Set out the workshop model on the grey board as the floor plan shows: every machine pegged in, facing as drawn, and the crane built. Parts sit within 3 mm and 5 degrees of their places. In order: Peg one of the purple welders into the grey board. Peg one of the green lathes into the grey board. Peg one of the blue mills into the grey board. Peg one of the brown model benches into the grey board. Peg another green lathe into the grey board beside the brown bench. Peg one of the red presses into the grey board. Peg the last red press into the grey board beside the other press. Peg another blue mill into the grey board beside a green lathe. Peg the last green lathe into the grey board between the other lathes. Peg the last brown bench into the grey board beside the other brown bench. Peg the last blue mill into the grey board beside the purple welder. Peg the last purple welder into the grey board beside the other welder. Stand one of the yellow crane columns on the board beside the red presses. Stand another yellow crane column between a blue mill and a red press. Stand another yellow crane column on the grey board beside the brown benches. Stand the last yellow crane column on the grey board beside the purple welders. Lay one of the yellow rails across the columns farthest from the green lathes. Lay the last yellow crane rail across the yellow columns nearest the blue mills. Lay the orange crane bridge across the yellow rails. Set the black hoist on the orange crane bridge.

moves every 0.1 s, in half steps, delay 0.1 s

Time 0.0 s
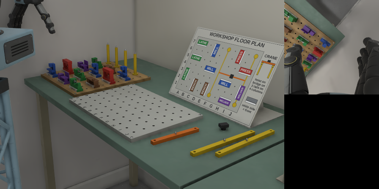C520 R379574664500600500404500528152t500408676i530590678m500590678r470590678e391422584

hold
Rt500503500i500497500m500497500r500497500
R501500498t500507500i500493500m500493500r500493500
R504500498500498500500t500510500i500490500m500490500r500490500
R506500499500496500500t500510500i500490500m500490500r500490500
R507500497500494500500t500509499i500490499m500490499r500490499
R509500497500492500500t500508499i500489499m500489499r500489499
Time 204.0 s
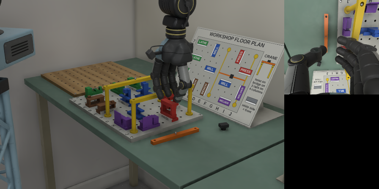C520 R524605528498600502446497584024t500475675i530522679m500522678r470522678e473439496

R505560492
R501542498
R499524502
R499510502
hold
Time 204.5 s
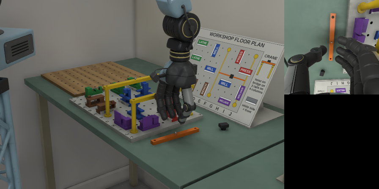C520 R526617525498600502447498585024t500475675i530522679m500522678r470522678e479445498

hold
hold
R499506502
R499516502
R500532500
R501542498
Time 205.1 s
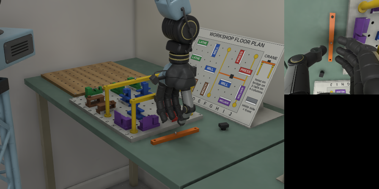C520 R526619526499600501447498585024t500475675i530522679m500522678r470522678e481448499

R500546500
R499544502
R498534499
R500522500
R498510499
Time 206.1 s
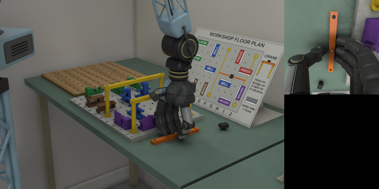C520 R526631525499600501447498585020t500476675i530518678m500520678r470519678e487455502

R499504502t500505500i500494500m500496500r500495500
Rt500505500i500494500m500496500r500495500
Rt500501500i500494500m500496500r500495500
Ri500500499m500496500r500500499
Rm500495500r500501499
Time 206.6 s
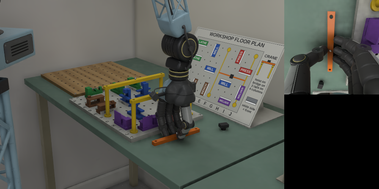C520 R526631525499600501447499585013t500478676i530513679m500514678r470514679e486455502

Rm500499500
Rt500504498i500495499r500497499
Rt500507498i500494499m500498499r500495500
hold
Rt500506498i500496499
Rm500498499r500497499
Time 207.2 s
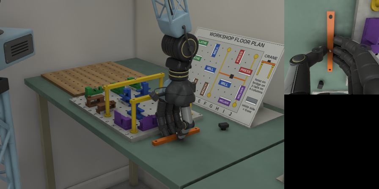C520 R526631525499600501447499585012t500478676i530512678m500513678r470514678e487455502

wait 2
R499494502
R499482502
R499458502
R497438501
R500418500
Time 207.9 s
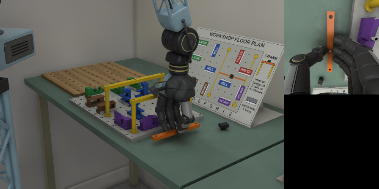C520 R526622526499600501447498585012t500478676i530512678m500513678r470514678e482449500

R499406502500502500500
R495404508499512502500e442438483
R490410520501522503500e444442497
R481428533502538501500e451448523
R474448547500552500500
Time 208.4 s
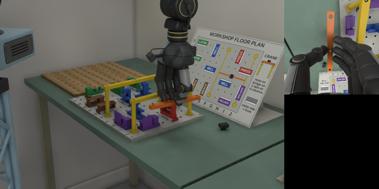C520 R523599530499600502462498593012t500478676i530512678m500513678r470514678e467432500

R467472558499566502500
R462488566501576503500
R462496566500578500500
R463498564500576500500
R463498564500574500500
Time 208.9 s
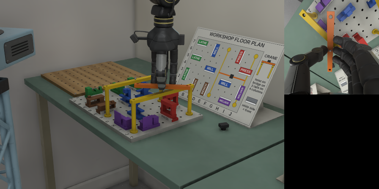C520 R513594547500600502530498595012t500478676i530512678m500513678r470514678e460425521

R462500561499572502500
R466500556500564500500
R471500548500554500500t500505499r500496498
R478500534500540500500
R487500523500526500500
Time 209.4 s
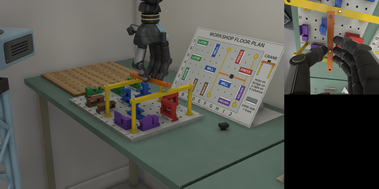C520 R505595560501600501576499564012t500478676i530512678m500513678r470513678e453424538

R495500511500512500500
R498500503500504500500
hold
hold
R505500503499502504500
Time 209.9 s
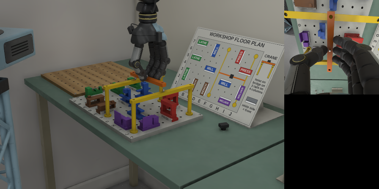C520 R504595562501600501580499560012t500477676i530512678m500513678r470513678e453423539

R508502505500504507500
R507506504
R503508499501500503500
R498510499
R500512500500500500500
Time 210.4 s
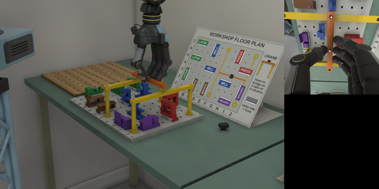C520 R505596562497600501581502558012t500477676i530512678m500513678r470513678e456426539

R499514502
R497512501
R500508500
R501504498
R500502500
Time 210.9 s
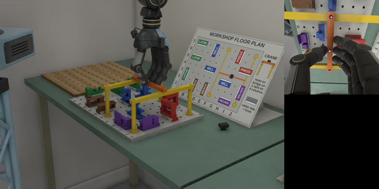C520 R505599563497600501581502558012t500477676i530512678m500513678r470513678e458427540

hold
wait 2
Rt500503499i500498499m500499500r500499500
R500498500t500499500i500499500m500499500r500499500
Ri500501500m500501500r500501500
Rt500499500i500501500
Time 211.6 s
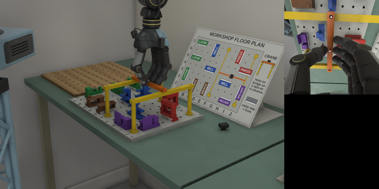C520 R505599563497600501581502558013t500477677i530512679m500513678r470514678e457427540

Rt500499500i500502500m500502500r500502500
Rt500499500i500502500m500502500
Rt500495500i500505500m500506500r500505500
Rt500496500i500508500m500507500r500507500
Rt500498499i500508499
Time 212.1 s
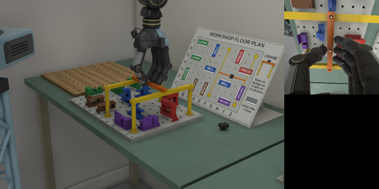C520 R505599563497600501581502558020t500474677i530516679m500517678r470517678e457427540

Rt500501499m500504500r500504500
R500492500t500503499r500502500
R500480500i500501500
R498470499
R498464499
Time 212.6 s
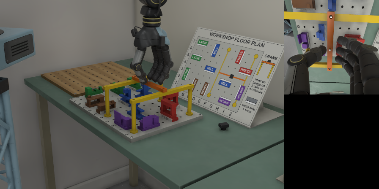C520 R505596563498600501581502558025t500474676i530523678m500522678r470522678e455425539

R509472497500496500500
R523486494500488500500t500499500i500501500m500502500r500502500
R543498482500476500500t500497500i500503500m500503500r500503500
R564502475501464498500m500503500r500503500
R588500467502450497500t500498500
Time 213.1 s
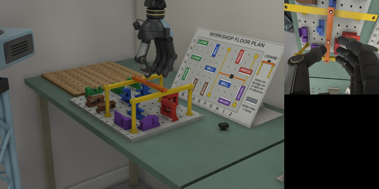C520 R512591560498600500573501569027t500474676i530524678m500524678r470524678e457425534

R607500460502440497500
R616504454504434498500
R619510453504432498500
R619526453505432496500
R617542457505434496500e575582425
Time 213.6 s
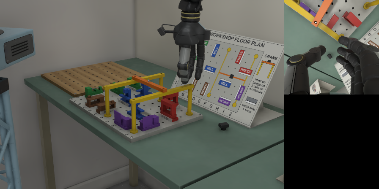C520 R542593549498600503521498598030t500472676i530526678m500525678r470525678e474439516

R602562461504444498500
R583574468504454498500
R556574479502466497500
R535564487502478497500
R515546495
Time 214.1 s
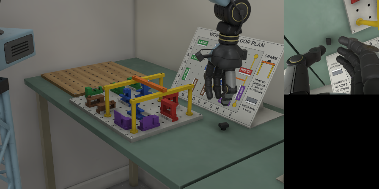C520 R565611540497600505476495597030t500472676i530526678m500525678r470525678e491462504

R503528499
R499512502499500497500
hold
hold
R500506500500496500500
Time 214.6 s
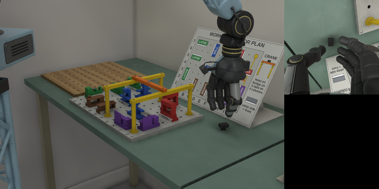C520 R566616540498600505474494596030t500472676i530526678m500525678r470525678e492464505

R499516502500494500500
R500530500
R500540500t500502500i500499500m500498500r500498500
R500546500t500505500i500496500m500495500r500495500
R499546502
